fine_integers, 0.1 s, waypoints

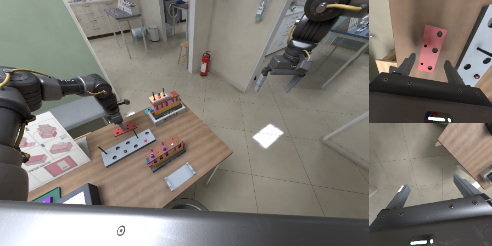R 561 -337 1154, 0 0 -100, 0 100 0, 110. L 577 408 856, -1 0 -100, -83 -56 0, 72. Base. Camera 126 3 1460, 62 3 -78, 4 -100 0
56051,-33701,115376,-2,-31408,-4,11000,57656,40828,85588,27700,-14805,-106,7219,0,0,0

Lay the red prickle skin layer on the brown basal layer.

56074,-33720,115482,0,-31415,-2,11000,57765,40834,84667,27745,-14820,-17,7219,-3,2,-4
